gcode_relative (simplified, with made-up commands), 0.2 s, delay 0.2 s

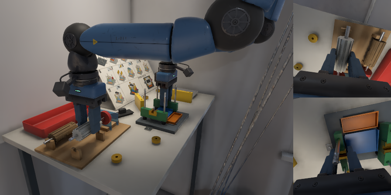R 392 -35 55, 0 -1 -100, 1 100 -1, 28. L 480 292 75, 0 0 -100, 100 5 0, 33. Base. Camera 129 626 326, 44 -83 -34, -88 -47 2

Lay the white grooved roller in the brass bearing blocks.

T1 G91 G1 X-1.5 Y-15.8 Z19.3 A0.0 B0.0 C0.0 S36.4
T2 G91 G1 X-9.9 Y-32.7 Z24.6 A0.0 B0.0 C0.0 S21.4
